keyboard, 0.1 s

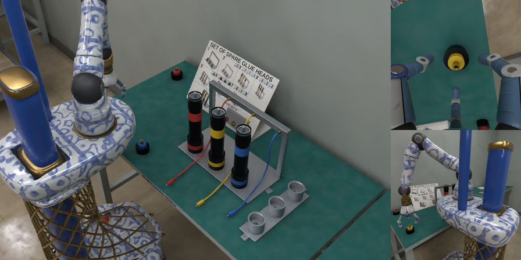R -395 1339 1669, 1 100 -1, 16 1 99, 85, tips 0 -50 147, 44 26 147, -44 25 147. Base. Camera 2132, 0 68 73, 100 0 0

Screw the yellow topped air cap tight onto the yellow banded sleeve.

> f12 x8 thumb 0 2 0 index -1 -1 0 middle 1 -1 0
